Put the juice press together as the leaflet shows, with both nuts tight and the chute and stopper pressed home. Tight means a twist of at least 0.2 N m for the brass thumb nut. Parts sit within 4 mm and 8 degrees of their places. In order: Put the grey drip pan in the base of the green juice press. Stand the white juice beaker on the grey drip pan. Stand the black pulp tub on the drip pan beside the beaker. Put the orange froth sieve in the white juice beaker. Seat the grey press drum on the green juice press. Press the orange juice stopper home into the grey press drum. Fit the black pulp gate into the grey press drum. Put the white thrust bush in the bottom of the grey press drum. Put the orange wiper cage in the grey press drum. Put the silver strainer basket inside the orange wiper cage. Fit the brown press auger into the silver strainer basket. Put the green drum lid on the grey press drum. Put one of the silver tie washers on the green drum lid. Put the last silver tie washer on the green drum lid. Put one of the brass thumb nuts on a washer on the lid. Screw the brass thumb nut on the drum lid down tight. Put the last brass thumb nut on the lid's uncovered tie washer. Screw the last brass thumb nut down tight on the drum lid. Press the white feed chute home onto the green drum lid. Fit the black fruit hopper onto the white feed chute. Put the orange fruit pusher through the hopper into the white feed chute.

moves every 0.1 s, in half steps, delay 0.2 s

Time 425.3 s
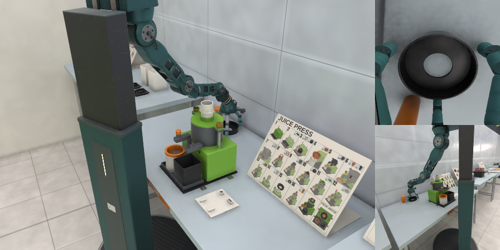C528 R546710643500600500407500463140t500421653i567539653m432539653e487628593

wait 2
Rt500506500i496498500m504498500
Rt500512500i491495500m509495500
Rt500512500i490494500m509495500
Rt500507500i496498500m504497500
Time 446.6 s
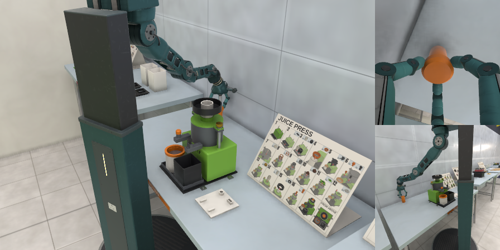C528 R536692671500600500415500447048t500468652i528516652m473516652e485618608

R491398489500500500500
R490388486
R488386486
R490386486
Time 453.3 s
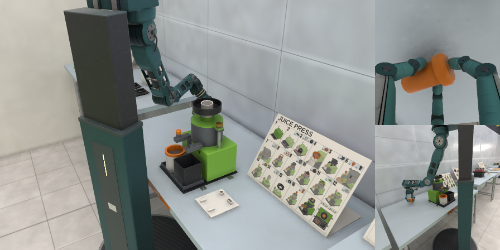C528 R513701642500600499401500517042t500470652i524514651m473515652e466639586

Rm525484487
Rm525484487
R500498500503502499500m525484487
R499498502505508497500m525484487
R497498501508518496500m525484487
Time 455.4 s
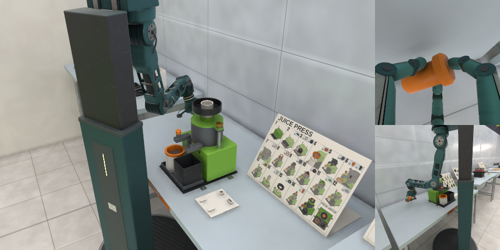C528 R507696650536574556500440580042t500470652i524514651m473515652e458645571

R491496510550538522500i480488490m524482486
R491498510549534524500m524482486
R492498510551530525500i480488490m524482486
R492496510552528527500i480488490m524482486
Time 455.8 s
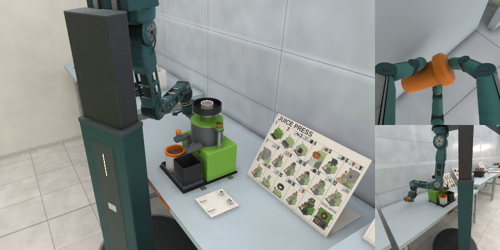C528 R506694653544558568532418548042t500470652i524514651m473515652e455646563

R491498510554526528500i480488490m523482486
R491498510553524530500i480488490m523481486
R491498510553520530500i480488490m523481486
R490496511555516531500i480488490m523481486
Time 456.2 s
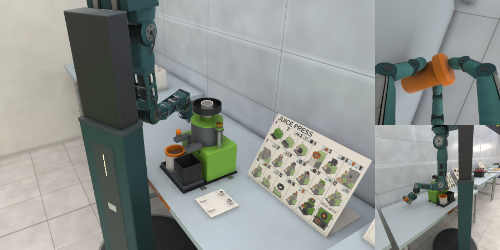C528 R504693655550539577556417506042t500470652i524514651m474515652e451647555

R491498510553512530500m523481486
R493498508548510526500t500520491m523481486
R496498505537508521500m523481487
R497498503525504514500m523481486
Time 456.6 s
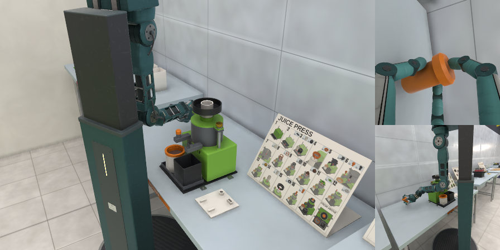C528 R502692658553519583571437468042t500470652i524514651m474515652e450647554

R499498504514500509500m523481486
Rm523481486
Ri481488491m524481486
R498500499i481488491m524481486
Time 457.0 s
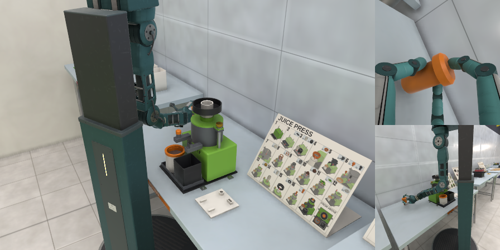C528 R502692659554511583576451457042t500470651i524514651m473515652e451647555

Ri481488491m524481486
Ri481488491m524481486
Ri481488491m524481486
R498502499i481488491m524481486
R498506499t499521491m524480486
R498512499m524480486
R500518500m524480486
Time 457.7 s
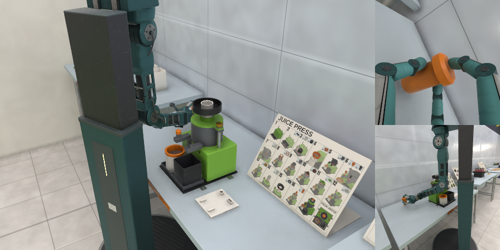C528 R502692658554511584576451457042t500470651i524514651m473515652e451647555

R500526500m524480486
R500526500m524480486
R500518500i481489491m524480486
R500512500m524480486
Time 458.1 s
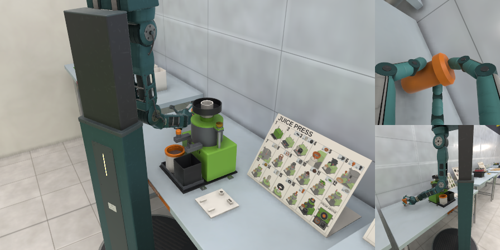C528 R502697658554511584576451457042t500471651i524514651m473515652e452647557

R500510500m524480486
R500508500m524480486
Rm524480486
Ri482489492m524480486
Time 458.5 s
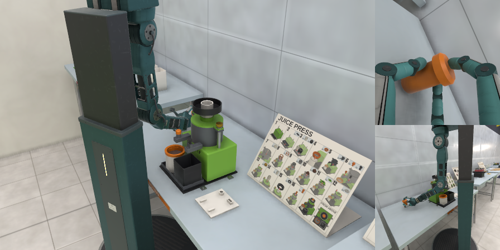C528 R502699658554511584576451457042t500471651i524514651m473515652e453647558

Ri482489492m524480486
Ri482489492m524480486
Ri482489492m524480486
Rt500517493i485491494m520485490
Rt500507498i494496498m508493497
Rt500499500i501500500m499500500
Rt500499500
Rt500499500i501501500m499501500
Rt500498500i502501500m499501500
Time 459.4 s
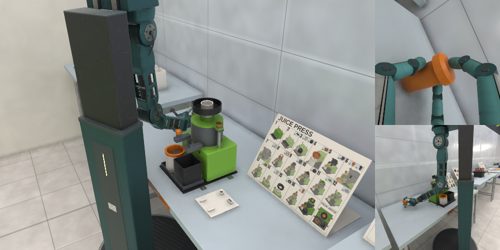C528 R502700658554511584576451457047t500468652i526515652m472516652e453647558

Rt500495500i505503500m496502500
Rt500487500i511507500m490506500
Rt500484500i515508500m486508500
Rm489506500
hold
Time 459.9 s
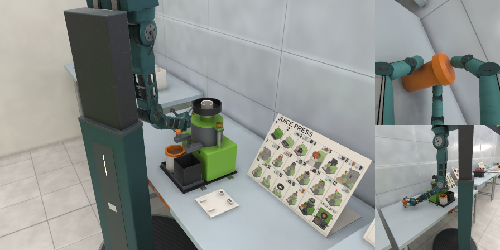C528 R502700658554511584576451457062t500460652i533519652m466520652e453647558

Rm498501500
hold
hold
R494496492
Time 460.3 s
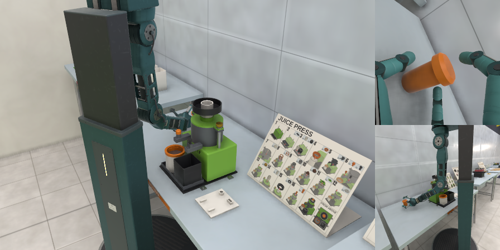C528 R502700658554511584576451457082t500451652i542524652m458525652e453647559

R489490482
R479482468
R473478460
R476482463
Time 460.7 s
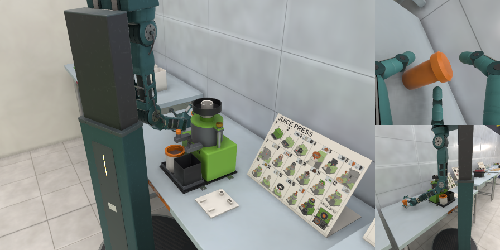C528 R499697655554511584576451458082t500450652i542524652m458525652e450647554

R485486476501502498500
R493492489
hold
hold
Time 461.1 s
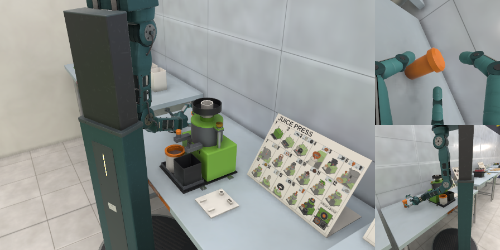C528 R496694649555511583575450457082t500450652i542524652m458525652e445646547

hold
R500486500t500505500i496498500m504498500
R502470501
R503450505496498499500m504498500
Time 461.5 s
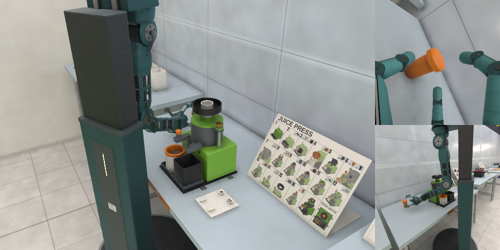C528 R496693649555510583575450457081t500451652i542524652m458524652e445646546

R505434512491498495500t500503500i496498500m504498500
R512434529478496489500t500509499i488493498m512493498
R521446547466494483500t500502500i497499500m503498500
R534462564454490474500t500499501i502501501m498501501
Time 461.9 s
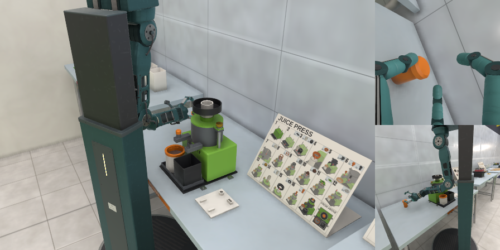C528 R497681652553515583574444463067t500457652i536521652m464521652e444646544

R540478572445486469500t500496501m495503501
R540488570441482468500
R537494567440480470500
R533496561442476473500
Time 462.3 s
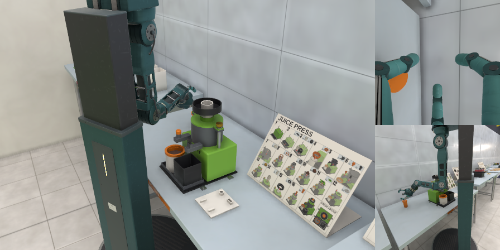C528 R504676667550535579561421497069t500457653i537521652m463521653e455646562

R528496555442472473500
R525498546443468475500
R521500540444464478500
R517502531445462480500
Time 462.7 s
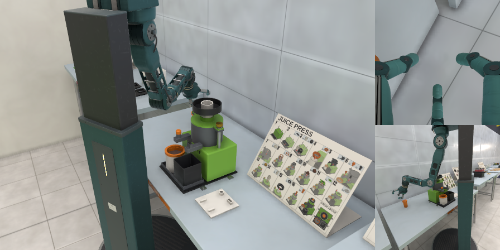C528 R511676678544557569539418543070t500457652i537522653m463521653e465639587

R513502523447460481500
R508502513451456484500
R503502503450454486500
R498504493451452488500
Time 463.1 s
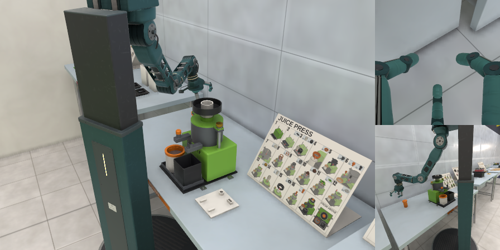C528 R513677683535576555509439579070t500457652i537522653m463521653e470628604

R494506485454450491500
R490508478458446493500
R486510470459444495500
R483512461460444500500
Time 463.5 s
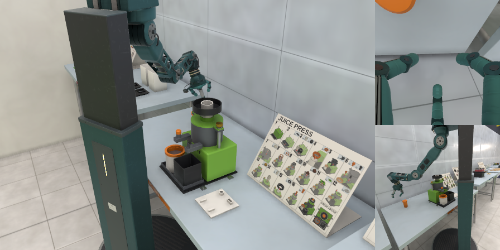C528 R512678680523590537471470591070t500457652i537522653m463521653e471621612

R481512456461444502500
R476512450465442503500
R475514448467440506500
R476516450470446509500
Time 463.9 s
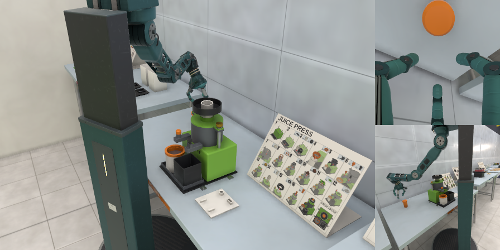C528 R508681670510598517435493575070t500457652i537522653m463521653e469623611

R479520455475454511500
R485522470485468508500
R493520483492484504500
R497512495497494501500
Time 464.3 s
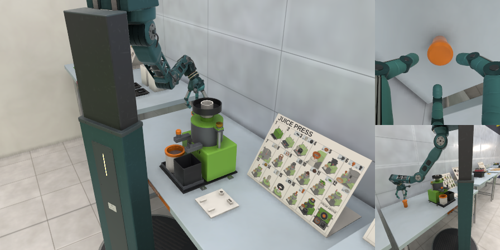C528 R503685660500600501413500549070t500457652i537522653m463521653e467628606

hold
hold
hold
R501508498
R499516497
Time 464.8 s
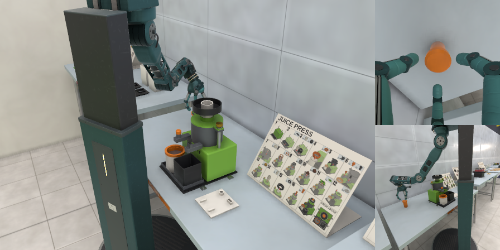C528 R502687660500600500412500547070t500457652i537522653m463521653e467628605

R499528497
R498534499
R500530500
R500520500
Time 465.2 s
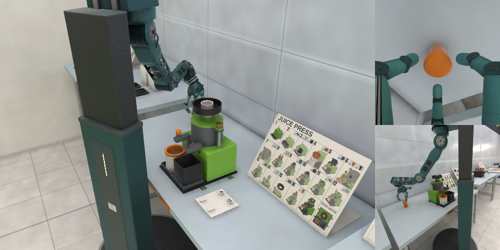C528 R502692659500600500412500547070t500457652i537522653m463521653e467629605

hold
hold
R500500500
hold
